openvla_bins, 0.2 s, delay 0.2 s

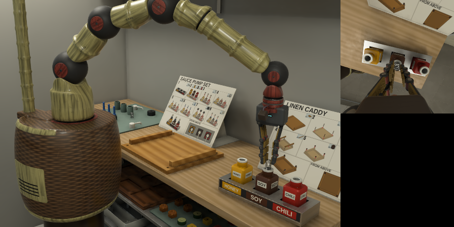R 326 145 1302, 1 96 28, 85 14 -51, 17. Base. Camera 664, 0 -96 -28

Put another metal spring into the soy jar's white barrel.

128 128 128 128 128 128 22 128 128 128
